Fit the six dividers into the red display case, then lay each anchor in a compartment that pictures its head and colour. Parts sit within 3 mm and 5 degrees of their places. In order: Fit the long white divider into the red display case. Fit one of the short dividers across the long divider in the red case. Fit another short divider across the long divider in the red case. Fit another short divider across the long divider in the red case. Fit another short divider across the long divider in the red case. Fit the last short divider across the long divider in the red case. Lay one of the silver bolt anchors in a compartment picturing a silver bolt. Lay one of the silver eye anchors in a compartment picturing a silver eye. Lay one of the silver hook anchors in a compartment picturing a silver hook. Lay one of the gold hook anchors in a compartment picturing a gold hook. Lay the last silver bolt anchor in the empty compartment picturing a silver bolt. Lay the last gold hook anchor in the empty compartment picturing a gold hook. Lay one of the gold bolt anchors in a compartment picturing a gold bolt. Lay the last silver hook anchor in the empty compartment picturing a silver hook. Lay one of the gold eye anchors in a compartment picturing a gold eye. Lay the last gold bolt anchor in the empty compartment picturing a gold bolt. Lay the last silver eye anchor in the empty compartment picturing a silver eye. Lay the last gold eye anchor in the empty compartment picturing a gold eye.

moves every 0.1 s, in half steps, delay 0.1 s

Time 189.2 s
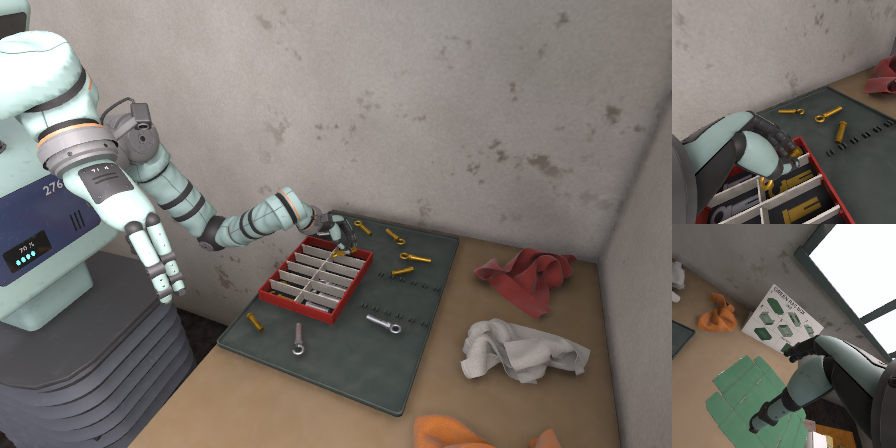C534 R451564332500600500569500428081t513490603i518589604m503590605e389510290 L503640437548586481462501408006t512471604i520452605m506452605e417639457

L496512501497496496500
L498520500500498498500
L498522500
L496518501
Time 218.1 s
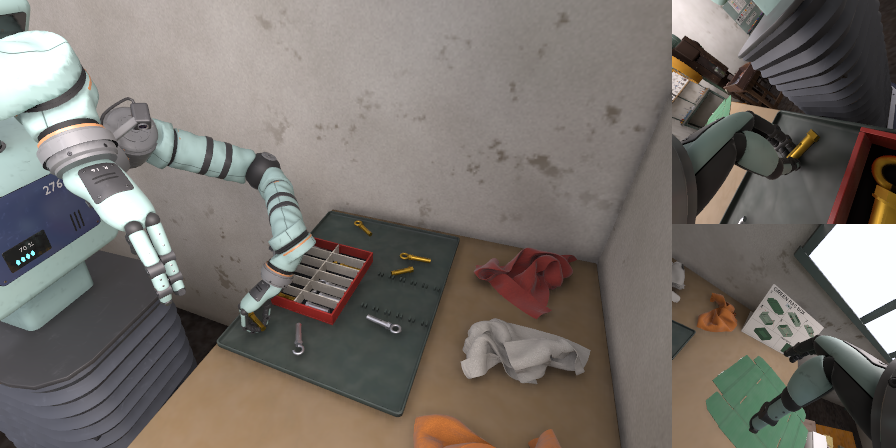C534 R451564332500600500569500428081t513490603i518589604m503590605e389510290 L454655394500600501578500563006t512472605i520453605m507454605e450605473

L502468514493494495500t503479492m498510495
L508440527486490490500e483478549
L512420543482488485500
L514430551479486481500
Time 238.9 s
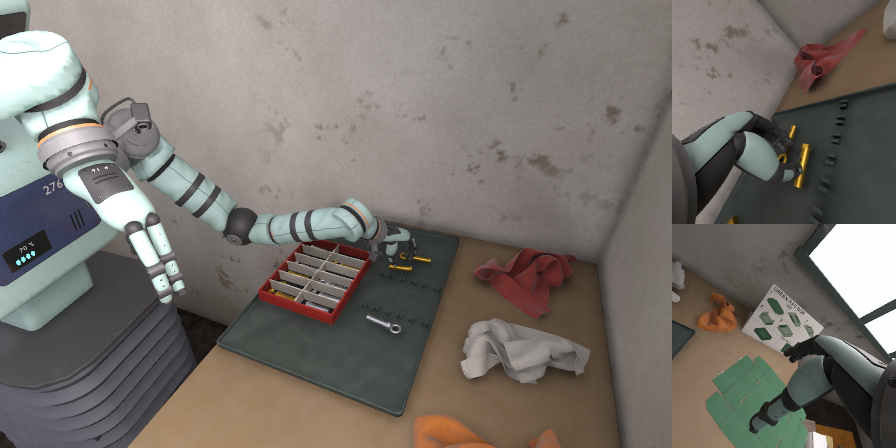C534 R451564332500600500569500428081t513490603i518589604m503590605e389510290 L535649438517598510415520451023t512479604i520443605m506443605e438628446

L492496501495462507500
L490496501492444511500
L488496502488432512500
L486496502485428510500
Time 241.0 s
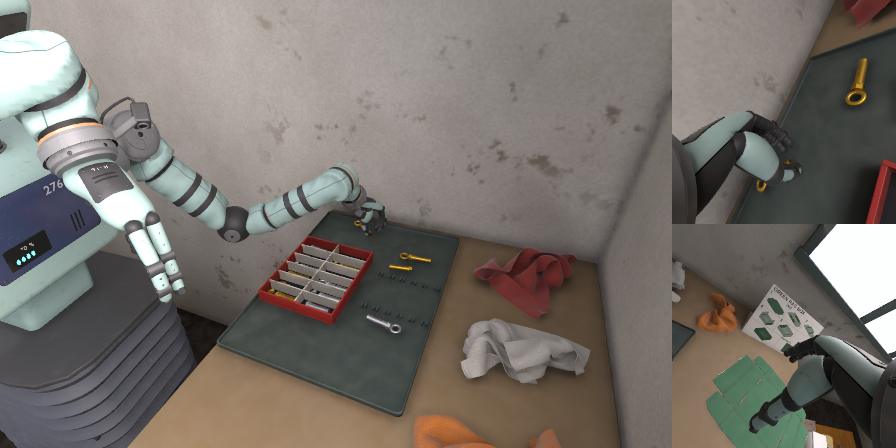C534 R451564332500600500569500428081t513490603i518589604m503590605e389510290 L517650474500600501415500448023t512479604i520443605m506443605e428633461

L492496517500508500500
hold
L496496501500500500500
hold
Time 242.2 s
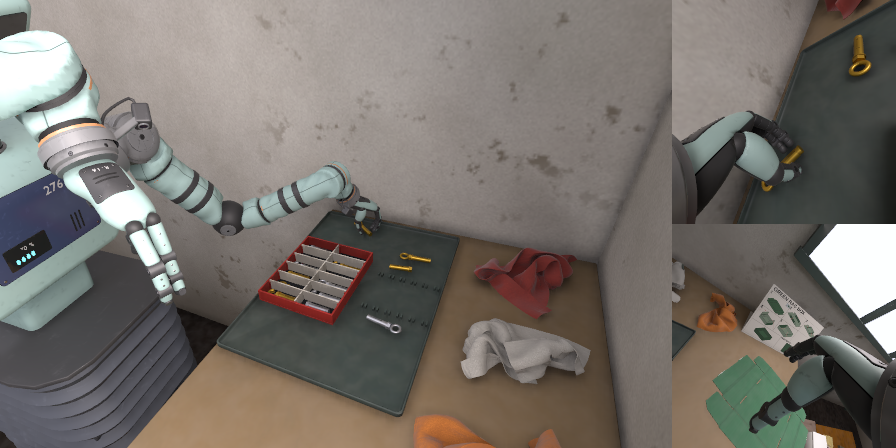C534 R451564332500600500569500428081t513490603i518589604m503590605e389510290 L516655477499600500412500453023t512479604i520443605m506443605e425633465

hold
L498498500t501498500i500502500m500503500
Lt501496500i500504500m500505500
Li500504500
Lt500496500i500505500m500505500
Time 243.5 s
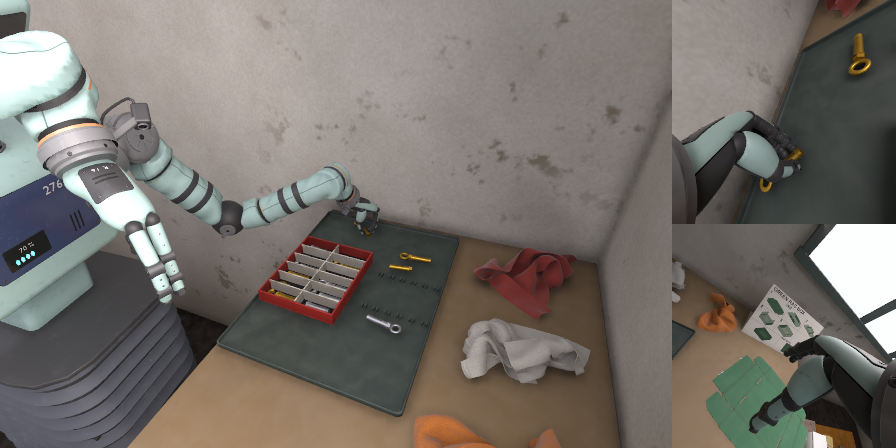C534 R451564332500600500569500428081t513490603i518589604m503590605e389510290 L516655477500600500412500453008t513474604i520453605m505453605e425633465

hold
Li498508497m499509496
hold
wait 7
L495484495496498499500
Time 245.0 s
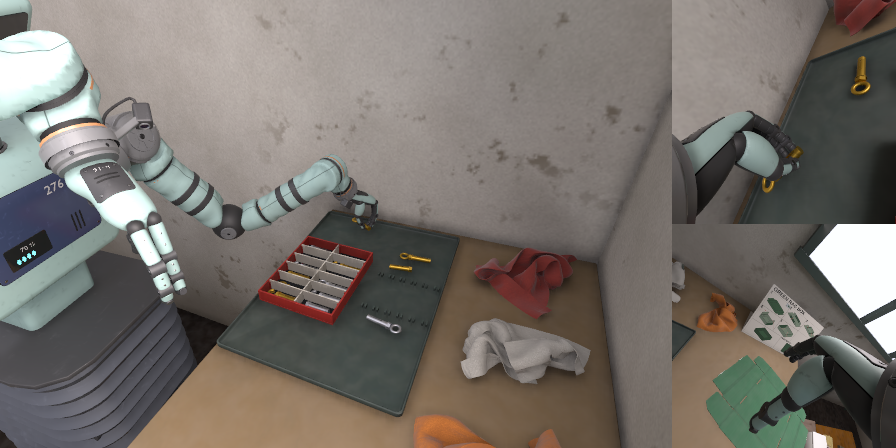C534 R451564332500600500569500428081t513490603i518589604m503590605e389510290 L515644472505600493417500444006t513472604i520453605m506453605e427634458

L483450456482472487500e505506451
L483474456482472485500
L481490456484472484500e479516467
L481498454486472484500e473516480
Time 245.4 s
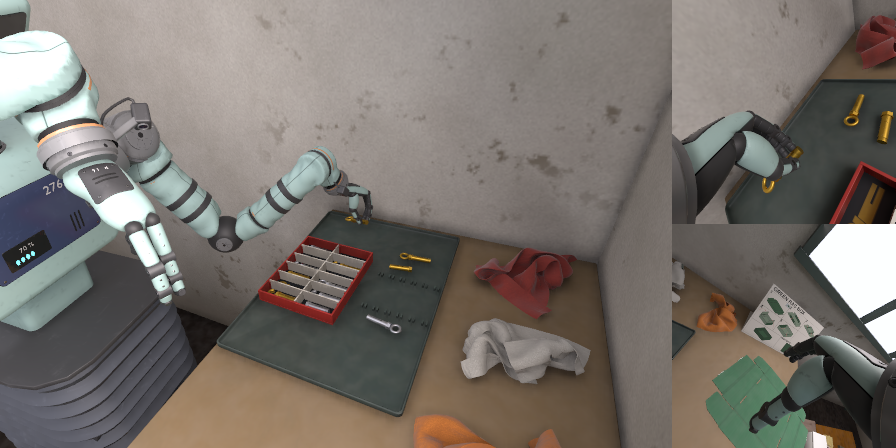C534 R451564332500600500569500428081t513490603i518589604m503590605e389510290 L512638463519596482431501428006t513472604i520453605m506453605e425637449

L481498454486474484500e469516484
L481498454485474482500e470514488
L481500454487474482500e468514491
L482502458489474481500e469512494
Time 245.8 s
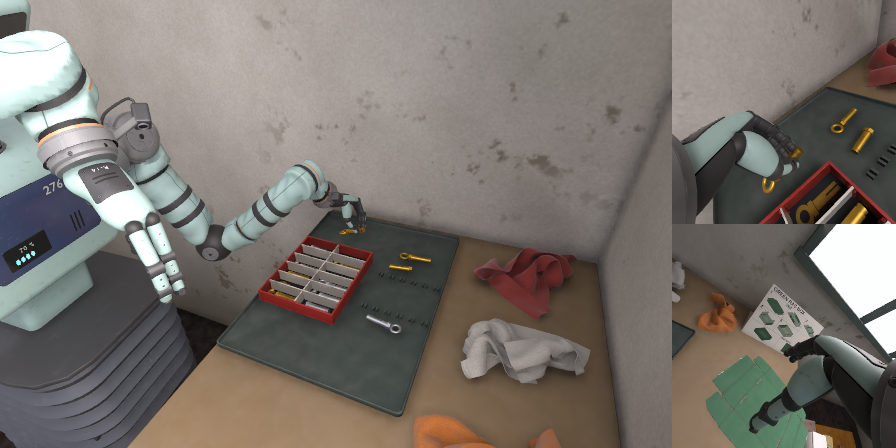C534 R451564332500600500569500428081t513490603i518589604m503590605e389510290 L508638453536591478447501415006t513472604i520453605m506453605e418640446

L484504462489476483500e473510498
L490506471492484487500e482506503
L491506483497492492500e489504506
L495502495e495502505
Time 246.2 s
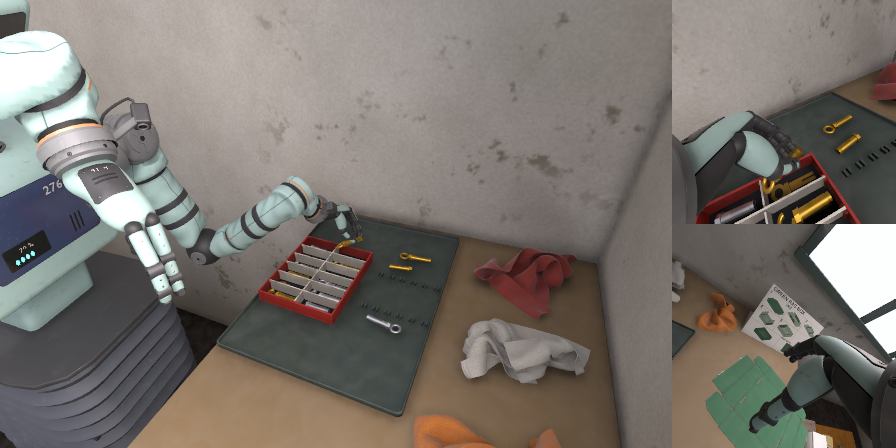C534 R451564332500600500569500428081t513490603i518589604m503590605e389510290 L507640446548585479459501409006t513472604i520453605m506454605e413642446

Le500500502
L498498500498500500500
hold
L498496498502500500500
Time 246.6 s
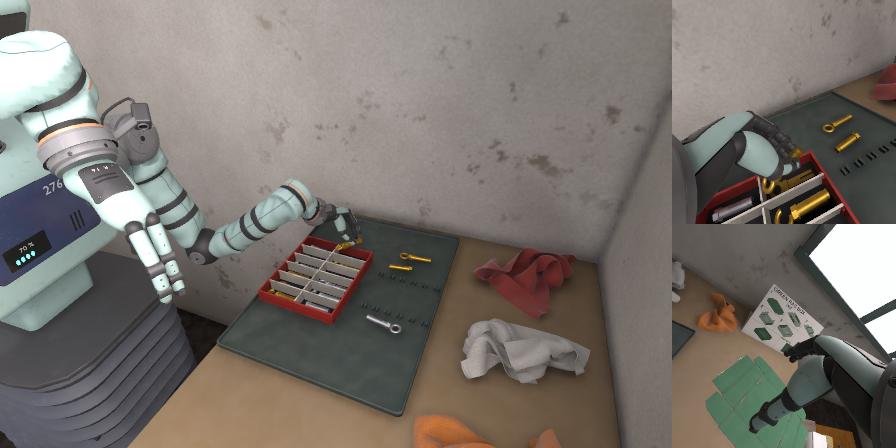C534 R451564332500600500569500428081t513490603i518589604m503590605e389510290 L506640446548585478459500409006t513472604i520453605m506454605e413642447

L500500498508498501500e507498507
L502506498512498502500t503482493i499507497
L500512498508500503500e503496520
L498520500e498498525
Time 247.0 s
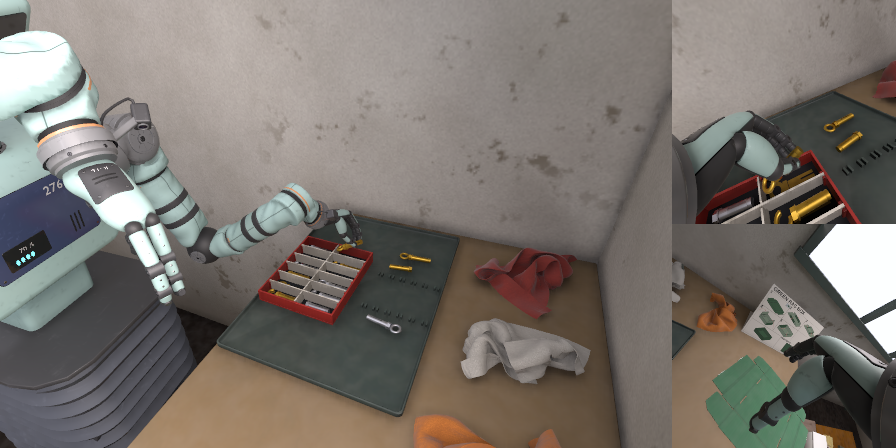C534 R451564332500600500569500428081t513490603i518589604m503590605e389510290 L507642446547587484460505409006t514472604i520453605m506454605e413642449

L496522503e495500519
L498520500500500500500e496502511
L498512498e497500507
L498506500
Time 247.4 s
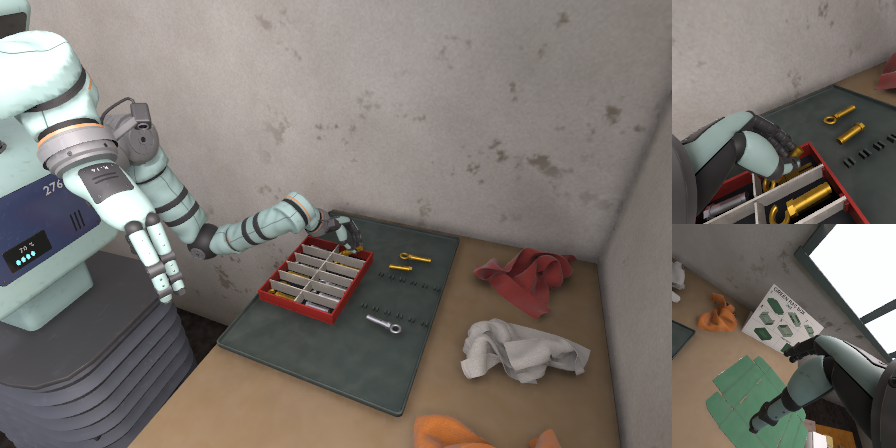C534 R451564332500600500569500428081t513490603i518589604m503590605e389510290 L507647446547587485460506409006t514472604i520453605m506454605e412642452

L498502500
hold
hold
Lt501483493m499510494
hold
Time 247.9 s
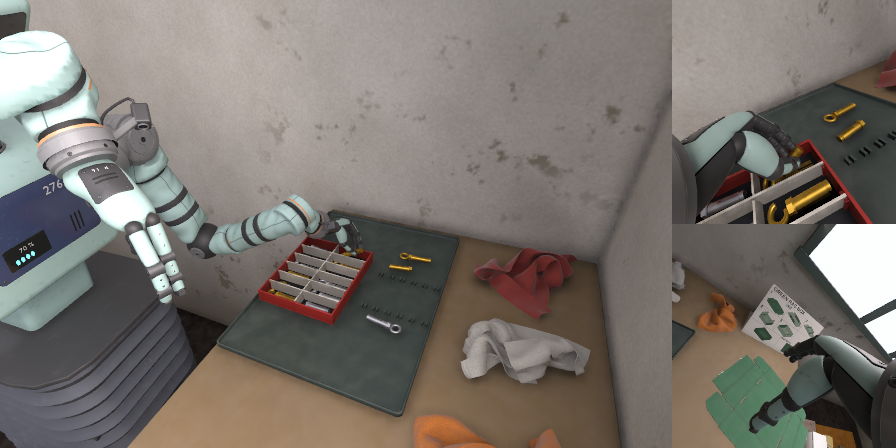C534 R451564332500600500569500428081t513490603i518589604m503590605e389510290 L507648446547587484460506409006t514472604i520453605m506454605e411642452

L498494500
hold
L498494498504504499500
L498494498506506499500
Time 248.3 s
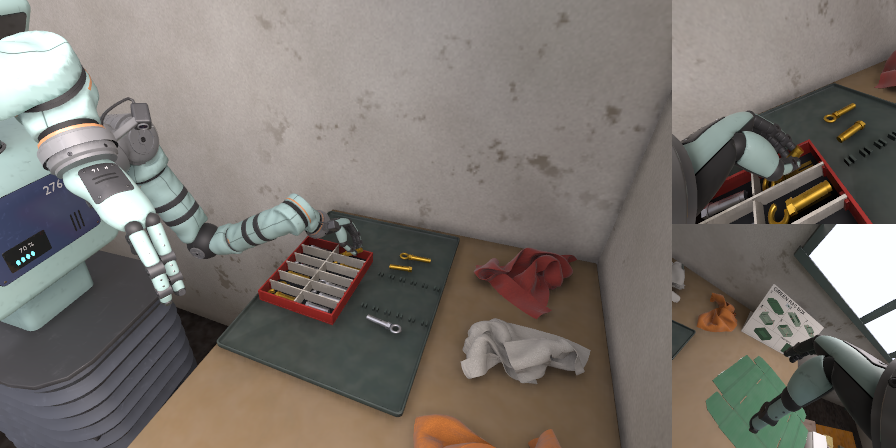C534 R451564332500600500569500428081t513490603i518589604m503590605e389510290 L507647446547587485459506409006t514472604i520453605m506454605e411642453

L498496500504504497500
L498500502
hold
hold
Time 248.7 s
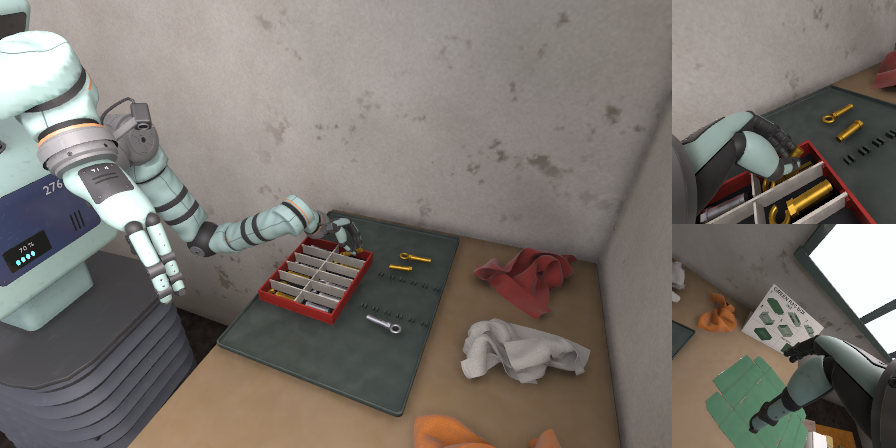C534 R451564332500600500569500428081t513490603i518589604m503590605e389510290 L507647446547587486457509410006t514472604i520453605m506454605e411642454

hold
Lt500491498i499503499m499505498
Lt500501500i500501500m500501500
Li500499500m500499500
Lt500501500i500498500m500498500
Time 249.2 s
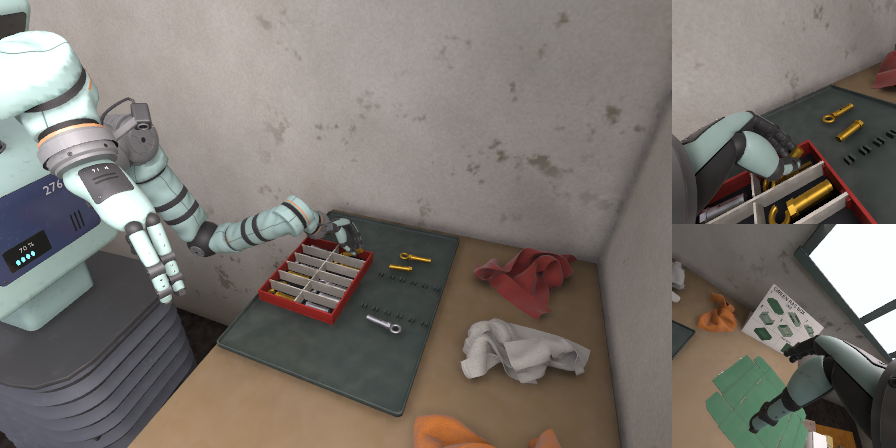C534 R451564332500600500569500428081t513490603i518589604m503590605e389510290 L507648446547587485457509410009t514474604i520452605m506454605e411642454

Lt500501500i500497500m500498500
Lt500504500i500493500m500492500
Lt499505500i500493500m500491500
Lt499503500i500494500
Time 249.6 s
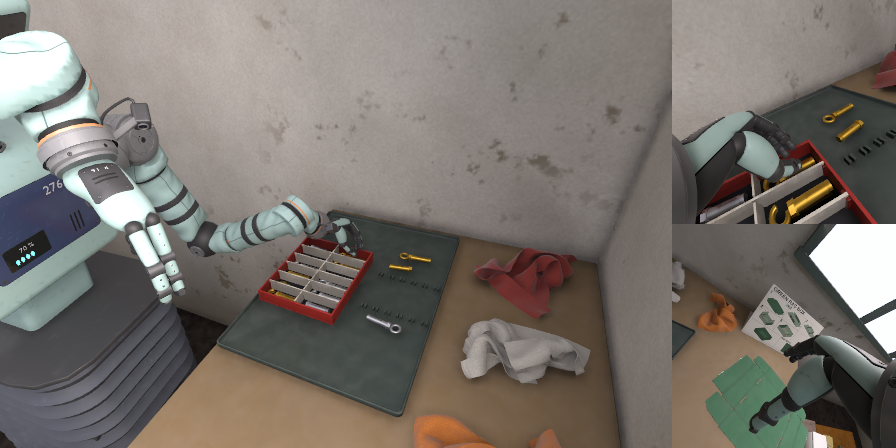C534 R451564332500600500569500428081t513490603i518589604m503590605e389510290 L507647446547587485457509410016t514476604i520448605m506448605e411642454

Lm499496500
hold
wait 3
L498496500
L498492498500500502500m500499501
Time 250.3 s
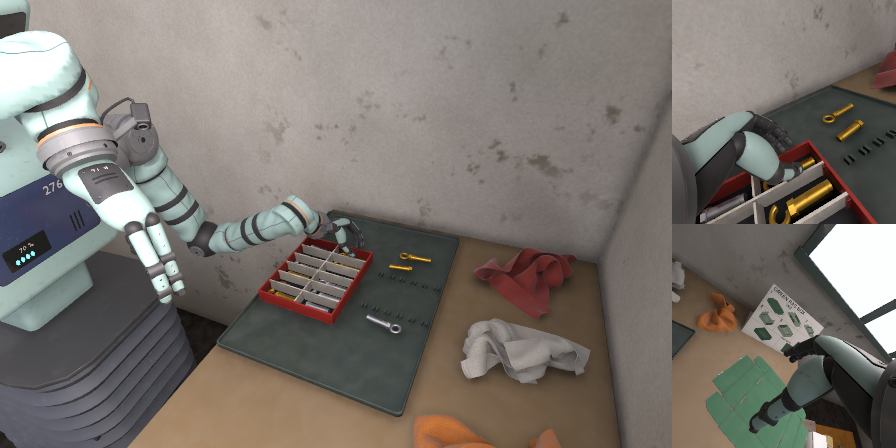C534 R451564332500600500569500428081t513490603i518589604m503590605e389510290 L507647446547587486457509410023t513478604i520443605m505443605e411642454

L502484498
L521480493504496514500
L552480482509490531500e597464447
L577488472511484545500m500501499e632438436
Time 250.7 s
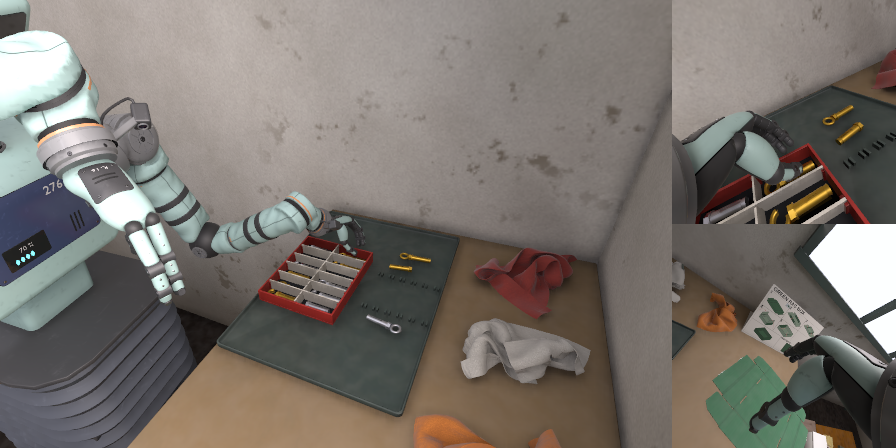C534 R451564332500600500569500428081t513490603i518589604m503590605e389510290 L510645445540591488458507409023t513478604i520443605m505442606e422638448

L593504470512480551500e641410425
L585516471511482549500e627396427
L559520477508488537500
L530516487503494522500
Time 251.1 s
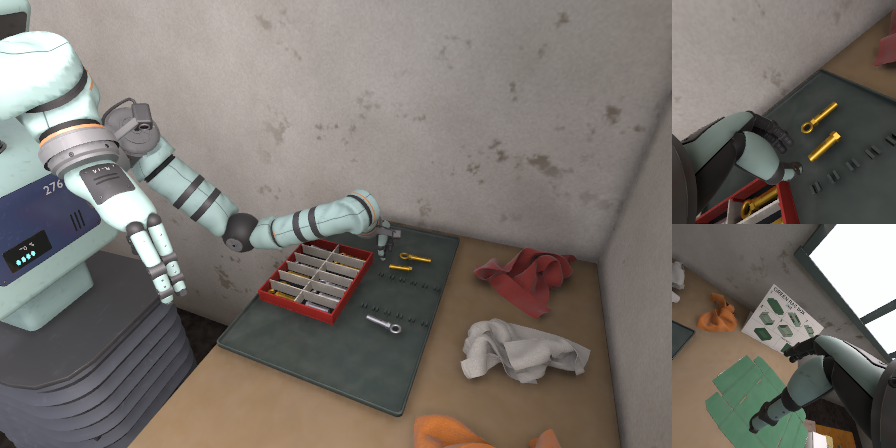C534 R452564332500600500569500428081t513490603i518589604m503590605e389510290 L528648439506600499469501405023t513478604i520443605m505443605e448618434

L510506497
hold
hold
hold
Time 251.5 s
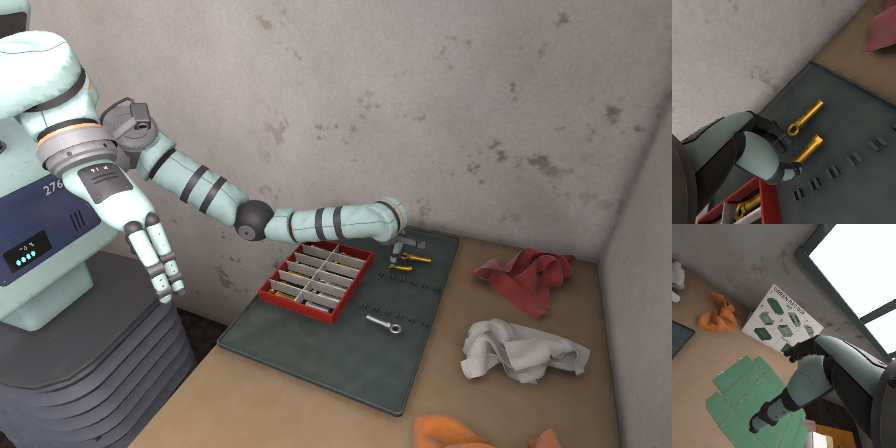C534 R451564332500600500569500428081t513490603i518589604m503590605e389510290 L530650438499600500471500404023t513478604i520443605m505443605e451615433

L498504502
L498510502
L496516503500498498500
L496518503
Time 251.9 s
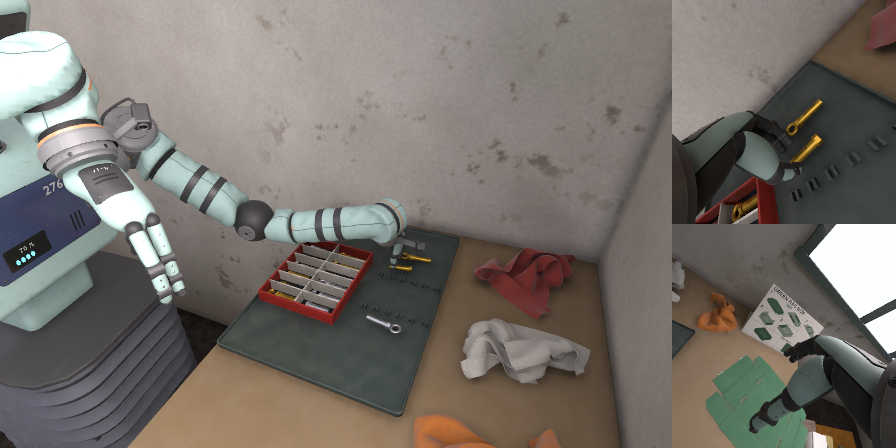C534 R451564332500600500569500428081t513490603i518589604m503590605e389510290 L531652439500600500471500404023t513478604i520443605m505443605e450615433

L498516500500500500500
L498508500
L498502500
hold
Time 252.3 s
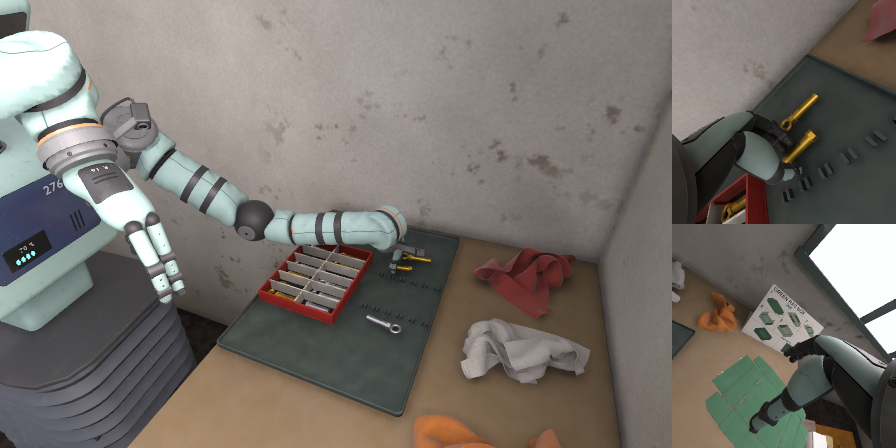C534 R451564332500600500569500428081t513490603i518589604m503590605e389510290 L531655439500600500471500404023t513478604i520443605m505443605e450615434

hold
hold
Lt500496500i500505500m500504500
hold
Li500505500m500504500
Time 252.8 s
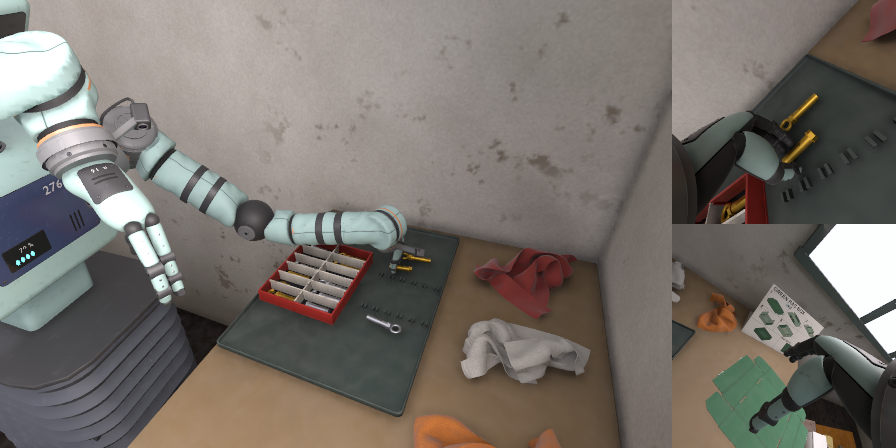C534 R451564332500600500569500428081t513490603i518589604m503590605e389510290 L531655439500600500471500404018t513477604i520446605m505446605e450615434

Lt500496500i500505500m500504500
L496500501t500496500i500505500m500504500
Lt500496500i500505500m500504500
Lt500495500i499506500m500504500
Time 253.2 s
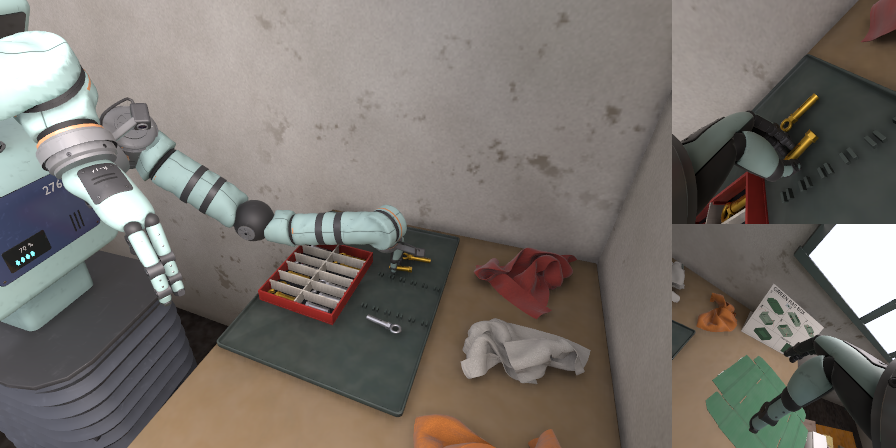C534 R451564332500600500569500428081t513490603i518589604m503590605e389510290 L531655439500600500471500404011t513474605i521451606m505450605e450615434

Lt499500500i499501500m500504500
Lm500505500
Lt500492498i499506498m500502499
Lt501484495i499509497m500504497
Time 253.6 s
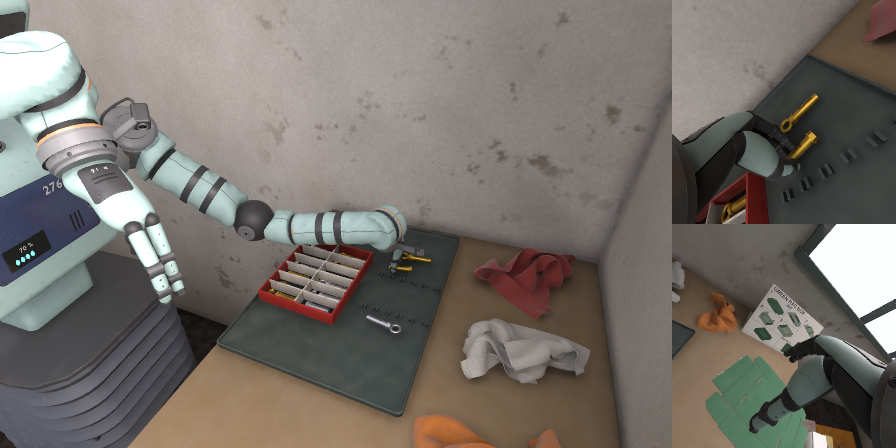C534 R451564332500600500569500428081t513490603i518589604m503590605e389510290 L531655439500600500471500404009t513474605i520452606m505453606e450615434

Lt502478492i498511496m499507496
Lm499507496
Lm499508496
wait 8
L496484501
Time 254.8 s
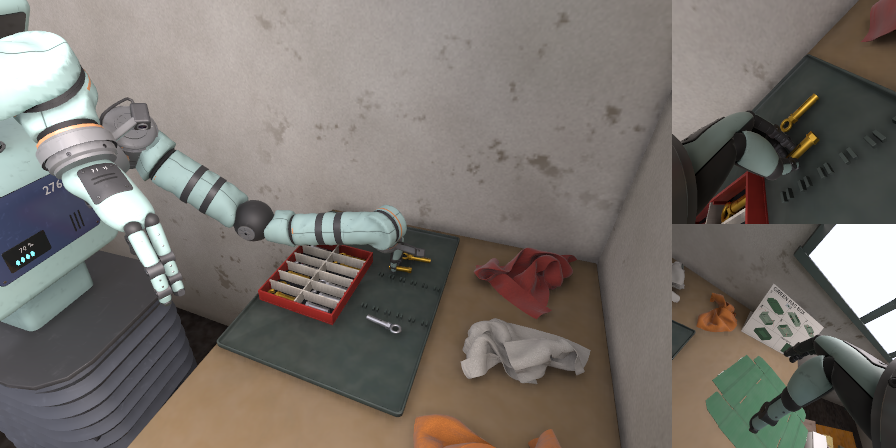C534 R451564332500600500569500428081t513490603i518589604m503590605e389510290 L531655439500600500471500404006t512472604i520453606m505453605e450615433

L496466501500504502500
L494440499500510502500
L490426498501518504500
L488440498503526508500
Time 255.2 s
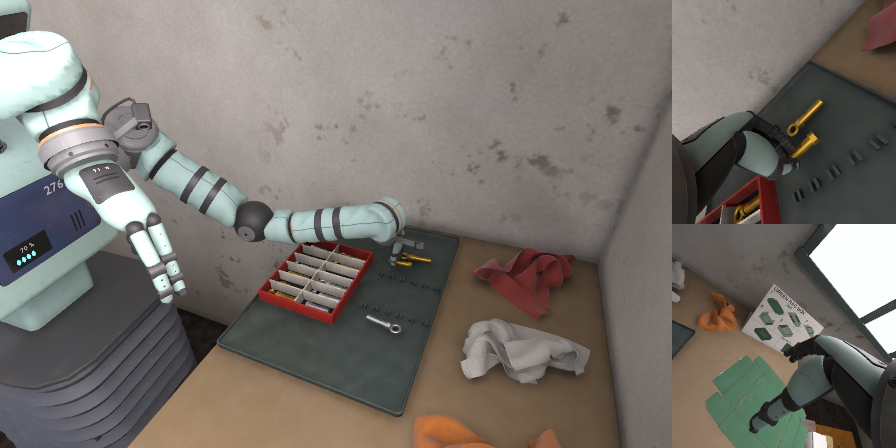C534 R451564332500600500569500428081t513490603i518589604m503590605e389510290 L530647439499600500466500406006t512472604i520453606m505453605e450616433

L487464496505532507500
L485482496505536507500
L485494496505536509500e490516526
L485496496507536509500
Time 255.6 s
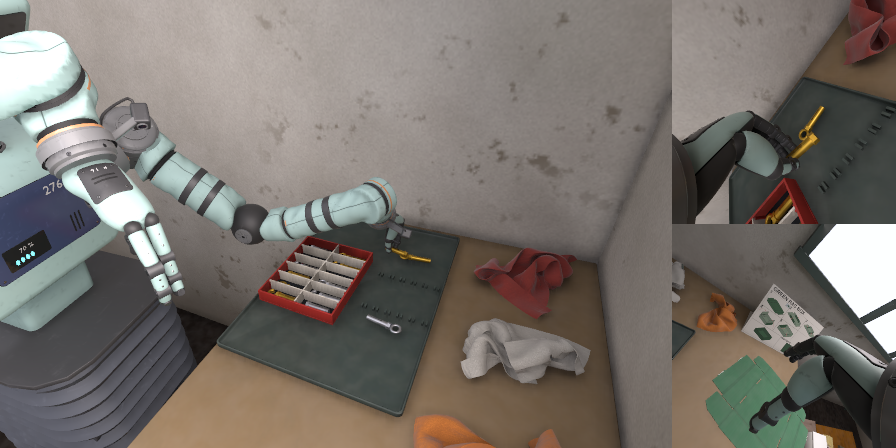C534 R451564332500600500569500428081t513490603i518589604m503590605e389510290 L527640438494600505444500417006t512472604i520453606m505453605e447620436

L486496498507536507500
L483498496507536507500
L483498494507536507500
L483496496507534505500
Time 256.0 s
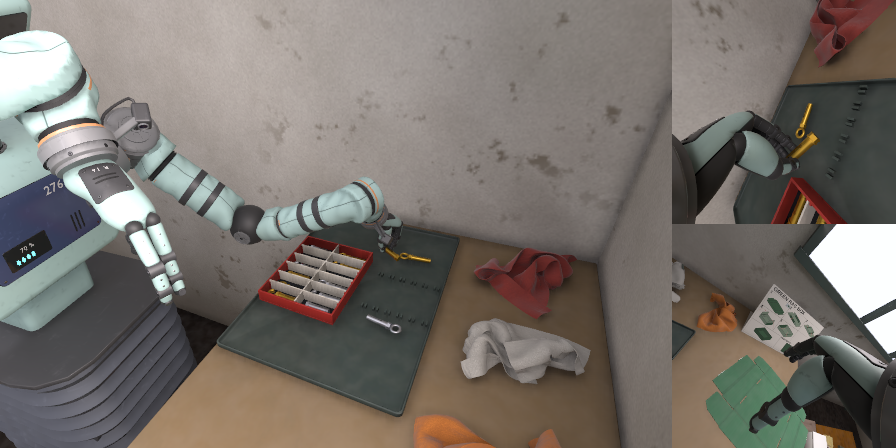C534 R451564332500600500569500428081t513490603i518589604m503590605e389510290 L524640437490599513423501436006t512472604i520453606m505453605e444623442

L483496496507534505500
L485498494507536505500
L485496496508536503500e489506538
L483496496508536503500e490504540
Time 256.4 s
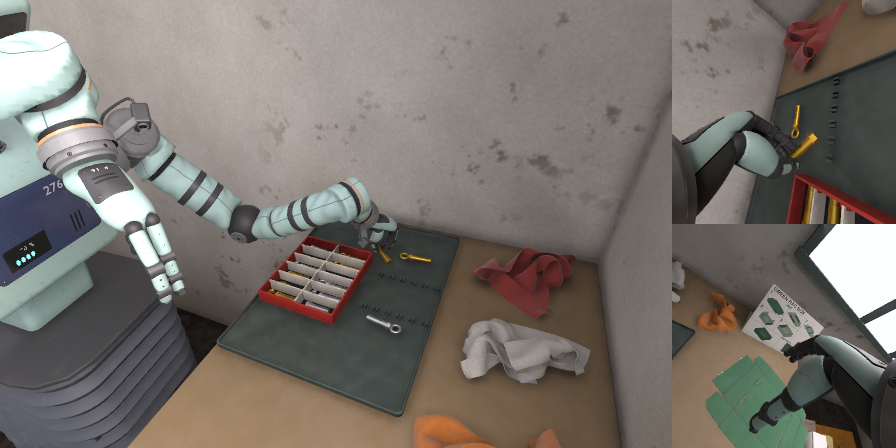C534 R451564332500600500569500428081t513490603i518589604m503590605e389510290 L521640436492597521409501459006t512472604i520453606m505453605e441626449

L481498497508536503500e489504538
L483498494508536503500
L483496494508536501500
L483496496508534501500t504480493i497511496
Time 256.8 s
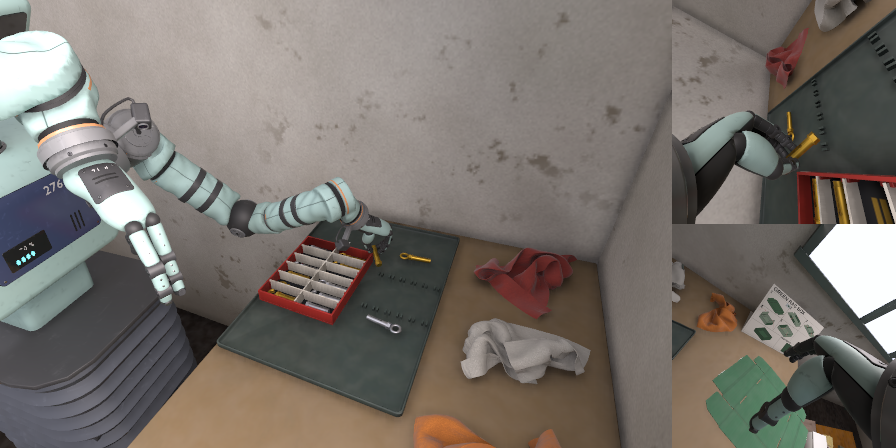C534 R451564332500600500569500428081t513490603i518589604m503590605e389510290 L518640436497595530401502486006t512472604i520453606m505453605e437627457

L483496496510534501500
L481498497510536499500
L481498497508536499500
L481496497508536499500
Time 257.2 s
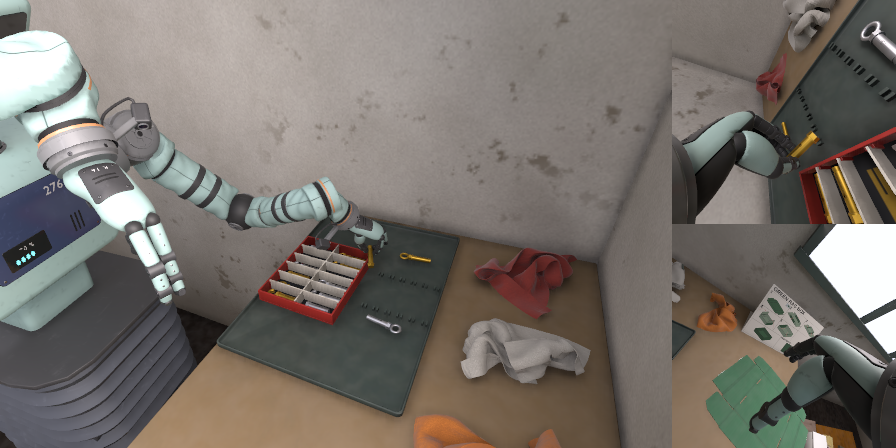C534 R451564332500600500569500428081t513490603i518589604m503590605e389510290 L515640435507593537401502514006t513471605i519452606m505453605e434627466

L481496497508536497500
L483498496510536497500
L483496496510536497500e489482546
L481496497507536495500e487480548
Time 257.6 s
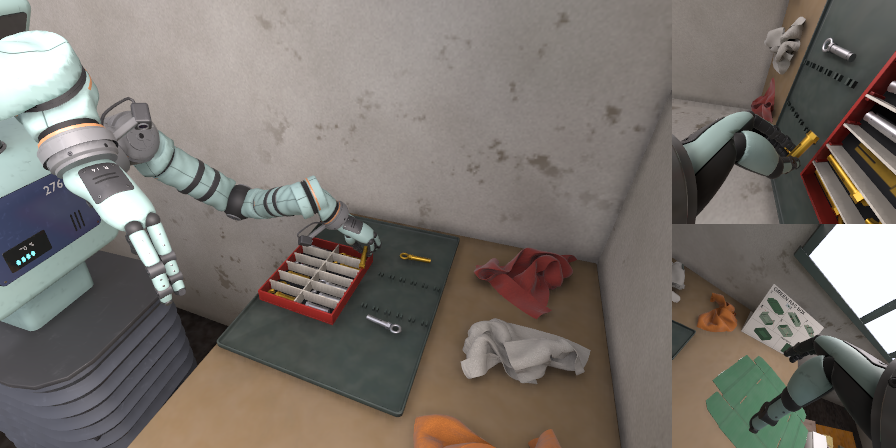C534 R451564332500600500569500428081t513490603i518589604m503590605e389510290 L512640434520590540409502540006t513471605i519452606m505453605e431624476

L481498497505536495500t502481493
L482498499507536495500
L482496499507536495500
L482496499505536493500
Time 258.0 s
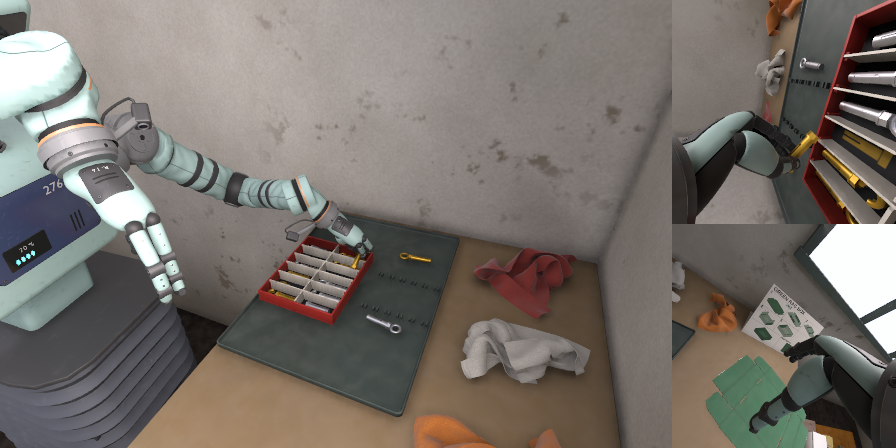C534 R451564332500600500569500428081t513490603i518589604m503590605e389510290 L508640434534586538423503564006t513471605i519452606m505453605e427620486

L481496497505534491500
L481498497505534491500
L482498499505536493500
L482498501505536493500
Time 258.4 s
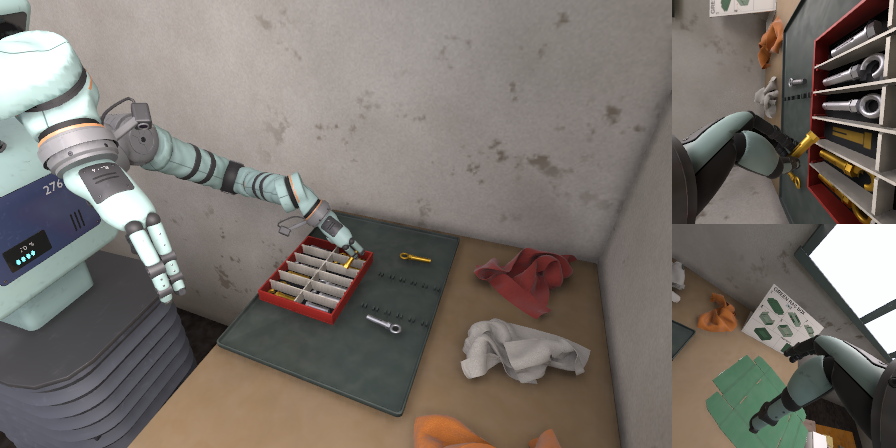C534 R451564332500600500569500428081t513490603i518589604m503590605e389510290 L505640433549582530443504582006t513471605i519452606m505453605e423615494

L482498499505536491500
L484496498502536490500
L484496500502536490500
L482498501501536492500t501481493
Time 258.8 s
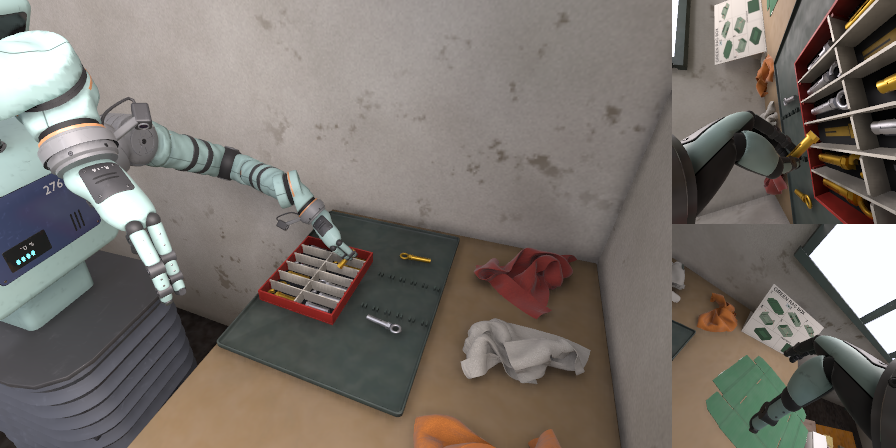C534 R451564332500600500569500428081t513490603i518589604m503590605e389510290 L502640433561577517468504595006t513471605i519452606m505453605e420607502

L482498499501536492500
L482498499501538490500
L482498499501538490500e509438523
L484498498499536492500e517432518
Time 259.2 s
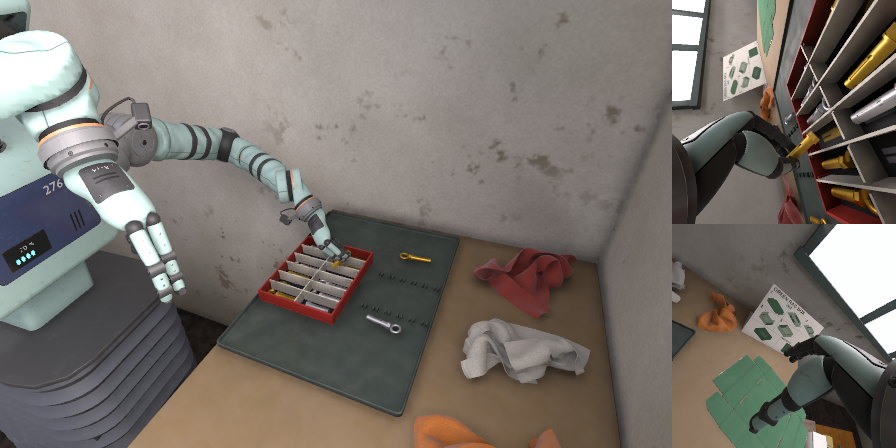C534 R451564332500600500569500428081t513490603i518589604m503590605e389510290 L499640432569572500496504600006t512471605i519453606m505453605e420595508

L484498498499536492500e520434511
L486496502499536490500
L486498502499536490500
L486498498497534490500
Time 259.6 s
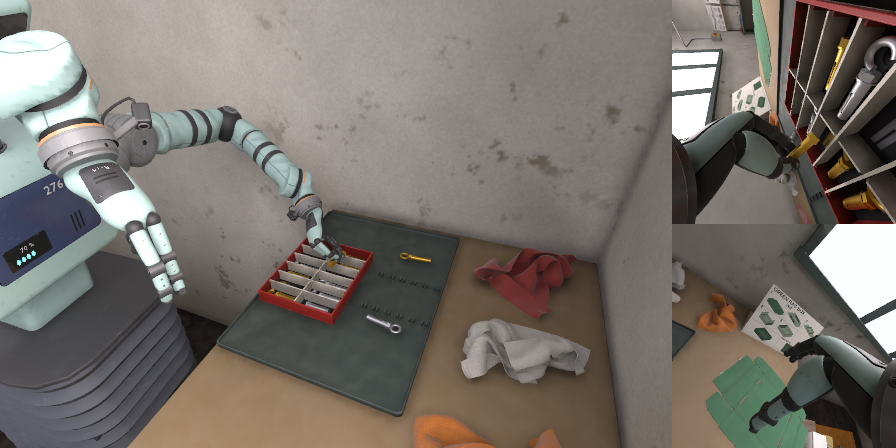C534 R451564332500600500569500428081t513490603i518589604m503590605e389510290 L496640432571568480523504597006t512471605i519453606m505453605e420590510

L486496498497530490500
L490496498497522494500
L493496497497514496500
L496496499
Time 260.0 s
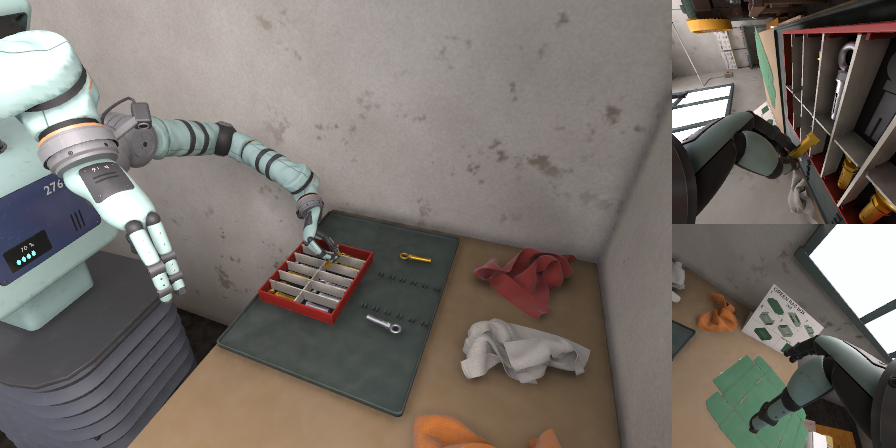C534 R451564332500600500569500428081t513490603i518589604m503590605e389510290 L494640431569563465542505591006t512471605i519453606m505453605e417598508

L496496499500502500500
hold
hold
L498500500502500498500
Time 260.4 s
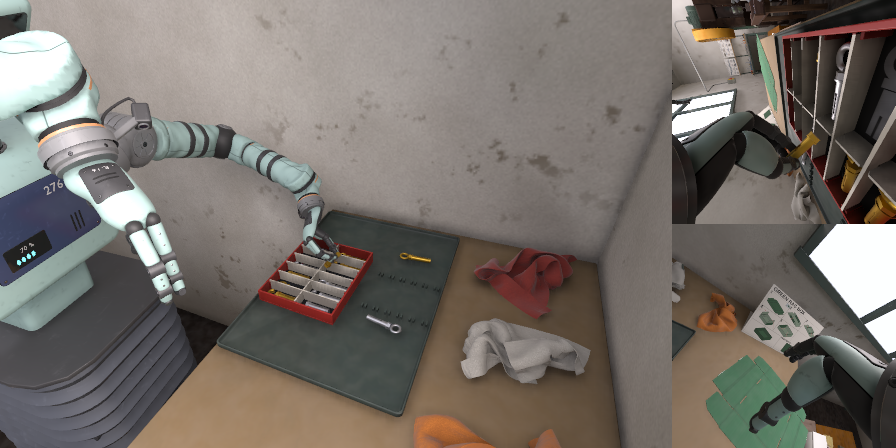C534 R451564332500600500569500428081t513490603i518589604m503590605e389510290 L493640431569563463544505590006t512471605i519453606m505453605e417598508

L496506499501498496500
L496514499
L496520499
L498522498
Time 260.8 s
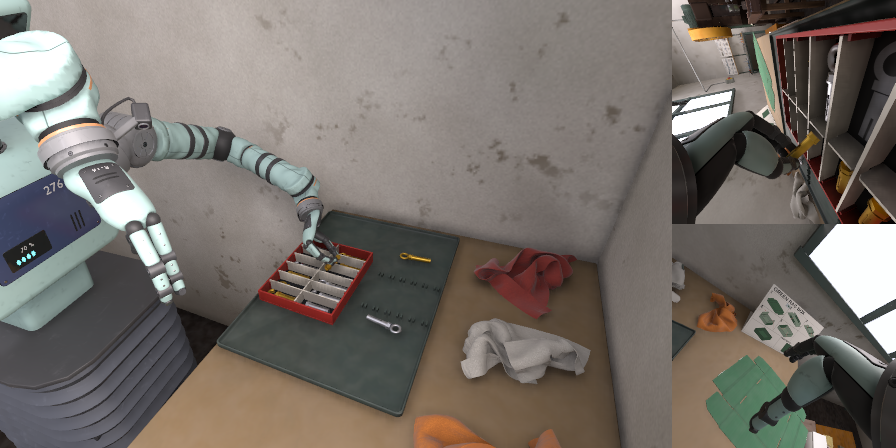C534 R451564332500600500569500428081t513490603i518589604m503590605e389510290 L493643431570562464543504590006t512471605i519453606m505453605e416601507

L498520500
L498514500
L498506498
L498500498
